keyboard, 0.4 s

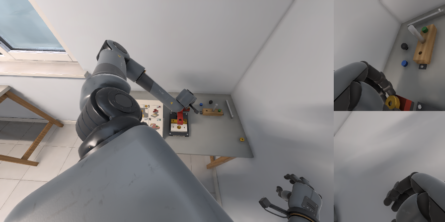R 473 532 14, 37 88 31, 67 -48 56, 36, tips 17 20 123, 26 73 125, 6 73 124, -13 40 66. L 144 611 471, -15 98 13, -65 0 -76, 19, tips 20 -29 123, 25 -68 125, 6 -62 123, -13 -40 61. Base. Head 50 55. Camera 1537, 0 82 57, 100 0 0

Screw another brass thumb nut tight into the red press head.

R> s1 L> e3 z3 thumb 6 22 6 index 1 -17 4 middle 0 -8 4 ring 0 0 2
